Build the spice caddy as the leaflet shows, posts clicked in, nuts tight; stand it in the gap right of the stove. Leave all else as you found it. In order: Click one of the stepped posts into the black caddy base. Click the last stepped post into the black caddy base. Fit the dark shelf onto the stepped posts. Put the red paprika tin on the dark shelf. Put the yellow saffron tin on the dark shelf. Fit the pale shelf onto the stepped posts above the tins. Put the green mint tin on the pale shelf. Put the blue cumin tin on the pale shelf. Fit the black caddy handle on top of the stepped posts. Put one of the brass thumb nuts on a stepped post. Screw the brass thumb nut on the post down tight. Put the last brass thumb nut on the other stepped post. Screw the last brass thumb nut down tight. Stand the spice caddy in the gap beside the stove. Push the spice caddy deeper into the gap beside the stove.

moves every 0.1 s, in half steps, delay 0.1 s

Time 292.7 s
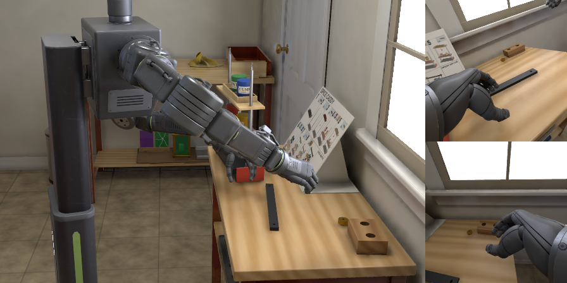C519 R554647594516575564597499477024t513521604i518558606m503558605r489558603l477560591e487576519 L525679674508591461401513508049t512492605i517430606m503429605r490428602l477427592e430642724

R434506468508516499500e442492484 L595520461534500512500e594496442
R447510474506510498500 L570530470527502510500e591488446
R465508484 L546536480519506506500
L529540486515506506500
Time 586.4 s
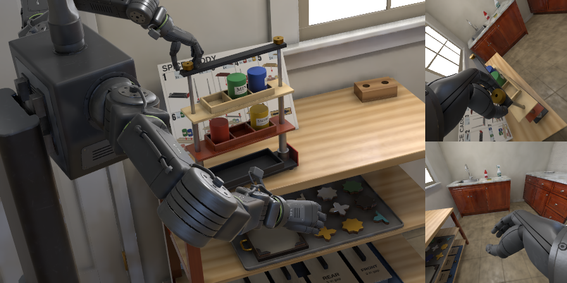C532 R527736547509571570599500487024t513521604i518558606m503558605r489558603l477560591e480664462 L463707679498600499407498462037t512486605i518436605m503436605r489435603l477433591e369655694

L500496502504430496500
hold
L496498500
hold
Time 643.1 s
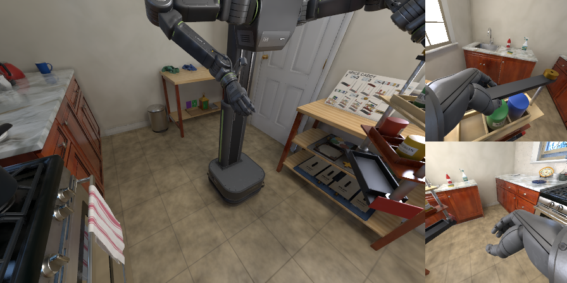C537 R532559382569571486481500402024t513521604i518558606m503558605r489558603l477560591e450486436 L646518351466570438412500548005t509469602i516443605m503459602r490453602l477429592e667470460

B504491414
L503484510 B504491413
B504490413
B505490414
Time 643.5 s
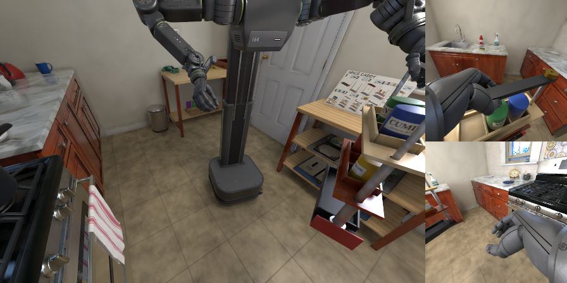C537 R498559390563571469456500410024t513521604i518558606m503558605r489558603l477560591e433486464 L600518330451571449428500569005t509469602i516443605m503459602r490453602l477429592e649470429

B505490415
L503486508498500500500 B504491415
B504491415
B504491417
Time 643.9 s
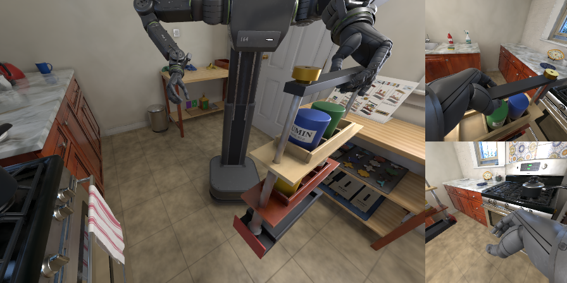C537 R468559406553571453434500425024t513521604i518558606m503558605r489558603l477560591e424486495 L550518322439571464448500586005t509468602i516443605m503459602r490453602l477429592e623470405

B504491419
B504491420
B504491421
B504491423
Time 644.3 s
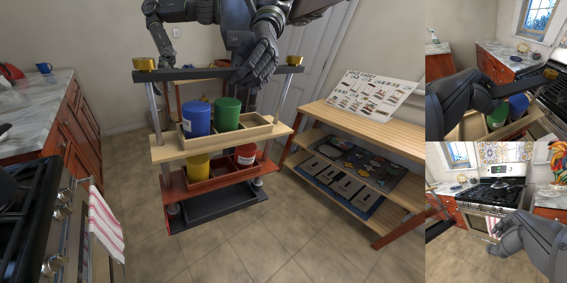C537 R444559429540571442417500444024t513521604i518558606m503558605r489558603l477560591e423486525 L503518327432571480471500596005t509468602i516443605m503459602r490453602l477429592e594470389

B504492426
B504492429
B504492431
B503493433
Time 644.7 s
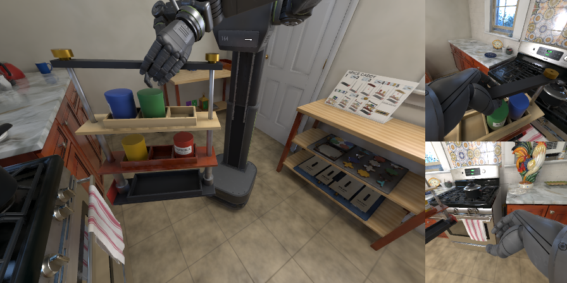C537 R427559454525571434407500464024t513521604i518558606m503558605r489558603l477560591e429486553 L461518341429571496494500600004t509468602i516443605m503459602r490453602l477429592e564470381

B503493436
B503493439
B503493443
B503494446
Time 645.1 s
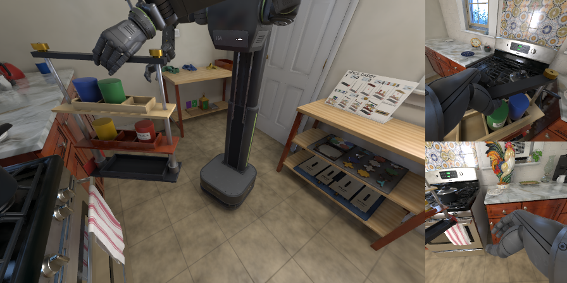C537 R418559478512571430401500483024t513521604i518558606m503558605r489558603l477560591e439486575 L429518361430571510514500599004t509468602i516443605m503459602r490453602l477429592e538470380

B503495449
B503495453
B502495457
B502496461
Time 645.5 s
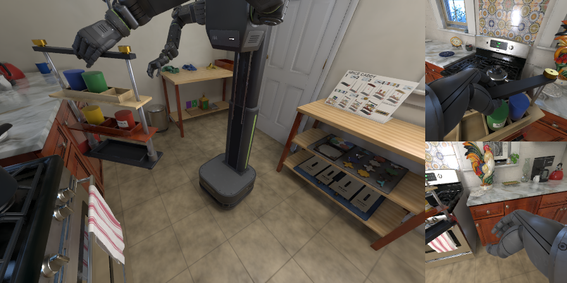C537 R414559499501571429400500499024t513521604i518558606m503558605r489558603l477560591e450486590 L407518381432571521529500596004t510468602i516443605m503459602r490453602l477429592e517470382

B502496464
B502496468
B502497473
B501498477
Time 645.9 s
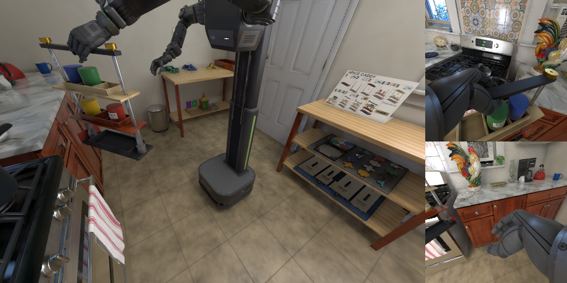C537 R413559513493571430401500510024t513521604i518558606m503558605r489558603l477560591e459486600 L393518397435571528540500592004t510468602i516443605m503459602r490453602l477429592e503470386

B501498481
B501498485
B501499489
B500500494
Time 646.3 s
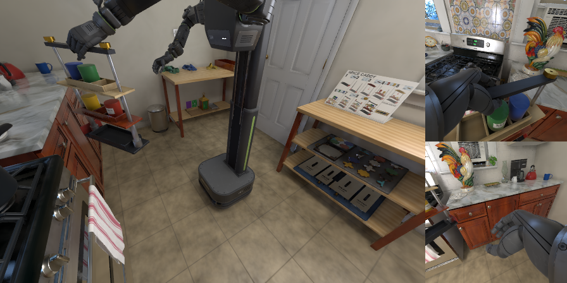C537 R413559521489571430401500516024t513521604i518558606m503558605r489558603l477560591e464486605 L386518406437571532545500589004t510468602i516443605m503459602r490453602l477429592e495470389

hold
hold
hold
hold
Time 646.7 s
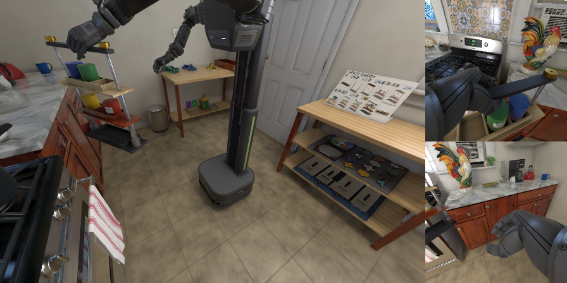C537 R413559522488571431401500517024t513521604i518558606m503558605r489558603l477560591e466486606 L385518408437571532546500589004t510468602i516443605m503459602r490453602l477429592e494470390

hold
L510486501
hold
hold
